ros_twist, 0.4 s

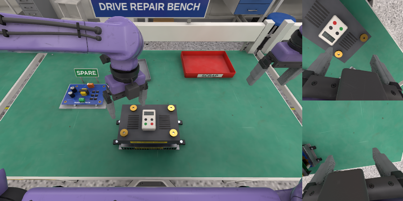R 429 -379 246, 0 0 -100, 0 -100 0, 94. L 350 75 207, -16 8 -98, -54 83 15, 94. Base. Head 0 56. Camera 122 0 575, 57 0 -82, 0 -100 0

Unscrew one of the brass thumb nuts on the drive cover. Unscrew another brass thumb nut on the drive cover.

right_twist: {linear: {x: 0.000, y: 0.000, z: 0.000}, angular: {x: 0.00, y: 0.00, z: 0.00}}
right_gripper: {position: 0.094}
left_twist: {linear: {x: -0.070, y: 0.030, z: -0.026}, angular: {x: -0.25, y: -0.15, z: -1.44}}
left_gripper: {position: 0.094}
cmd_vel: {linear: {x: 0.000, y: 0.000}, angular: {z: 0.000}}
head: {pan: 0.00, tilt: 0.00}
